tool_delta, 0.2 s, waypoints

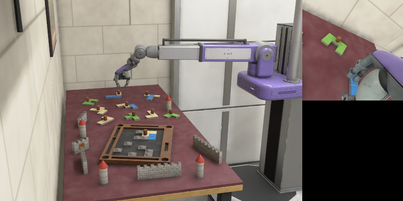R -174 575 2018, 0 100 -1, -96 0 30, 30, tips 15 25 122, 24 70 123, 6 70 123, -9 32 78, -18 32 70. Base. Camera 672, 0 32 95, 100 1 0

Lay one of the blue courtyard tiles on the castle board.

R424547511499499506499t500500500i500500500m500499500r500500500l500500500 B500500500
